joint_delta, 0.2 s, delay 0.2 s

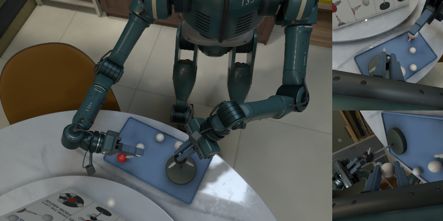R joints 40 31 -9 68 -84 102 21, 526 -237 128, 0 89 -45, -14 -45 -88, 29. L joints 54 5 -46 90 -131 77 -4, 534 -99 175, 35 -62 -70, -88 -48 -1, 9. Torso joints 333. Base. Camera 787 -62 967, -45 -11 -89, -12 99 -6

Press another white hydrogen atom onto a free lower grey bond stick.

R541445498377549510561471 L500499498499499500499491 B500500500
